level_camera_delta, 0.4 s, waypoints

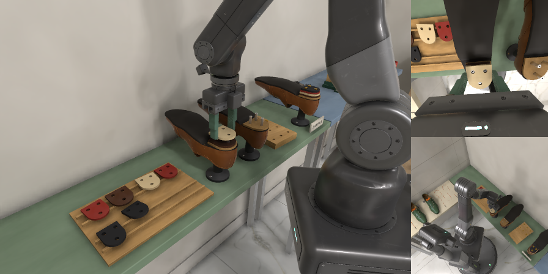R 45 361 654, 0 100 0, 71 0 70, 56. Camera 519, 0 50 86, 100 0 0

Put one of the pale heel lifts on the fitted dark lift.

R500505499500500500490
